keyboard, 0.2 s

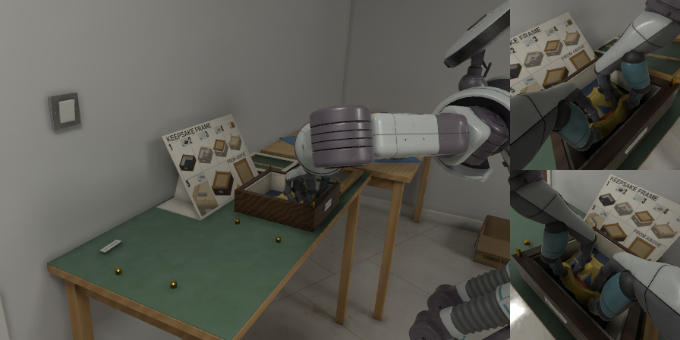R 225 583 1378, 4 98 -19, -98 8 18, 15, tips 22 44 152, 30 81 154, 6 78 154. L 179 582 1297, 16 98 7, 69 -6 -72, 7, tips 22 -46 151, 30 -74 153, 6 -75 153. Base. Camera 637, 1 34 94, 100 -3 0

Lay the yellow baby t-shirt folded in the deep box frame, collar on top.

R> z3 thumb 0 -1 1 middle 0 1 1 L> z5 thumb 0 1 1
